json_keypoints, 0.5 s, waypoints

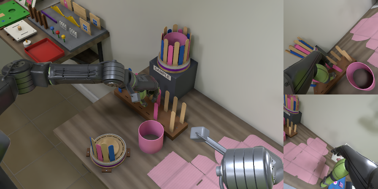R 453 -319 399, 0 0 -100, 100 0 0, 96, tips 15 -12 123, 21 106 124, 4 106 125, -13 107 122, -28 104 102. L 623 129 159, 10 -2 -99, -96 25 -10, 8, tips 15 -30 125, 15 -63 126, 7 -44 74, -10 -40 66, -22 -39 60. Base. Camera 72 -393 1015, 48 49 -73, 71 -70 0
{"right": {"points": [453.0, -318.8, 518.9, 394.8, -319.0, 399.0, 510.8, -319.0, 398.8], "thumb": [15.0, -12.1, 123.1], "index": [21.1, 105.6, 124.2], "middle": [4.0, 106.3, 125.3], "ring": [-12.5, 106.7, 121.6], "little": [-28.1, 104.4, 102.2]}, "left": {"points": [611.2, 131.5, 278.6, 609.3, 132.4, 157.8, 636.6, 125.4, 160.6], "thumb": [15.1, -30.1, 124.6], "index": [15.2, -63.0, 125.6], "middle": [6.5, -43.9, 74.0], "ring": [-9.6, -40.1, 66.1], "little": [-21.5, -38.7, 59.7]}, "base": [0.0, 0.0, 0.000]}

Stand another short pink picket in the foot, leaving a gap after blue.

{"right": {"points": [452.5, -318.8, 518.6, 394.1, -319.1, 398.7, 510.1, -319.2, 398.4]}, "left": {"points": [647.3, 126.9, 258.6, 645.7, 127.8, 137.7, 673.7, 130.4, 140.7], "thumb": [15.2, -29.5, 124.6], "index": [15.0, -62.8, 125.6], "middle": [6.5, -43.9, 74.1], "ring": [-9.7, -40.1, 66.2], "little": [-21.5, -38.8, 58.3]}, "base": [-0.2, 0.4, 0.000]}
